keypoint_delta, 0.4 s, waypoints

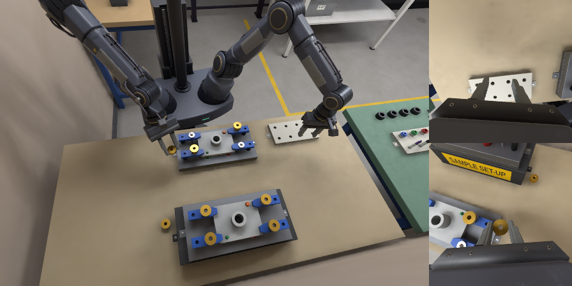R -121 702 370, 30 85 -44, -82 -1 -58, 33. L 432 722 471, 0 100 0, -100 0 2, 50. Base. Camera 833, 5 87 50, 100 -6 0

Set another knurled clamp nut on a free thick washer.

R550490578480500489536501525 L500500500 B500500500
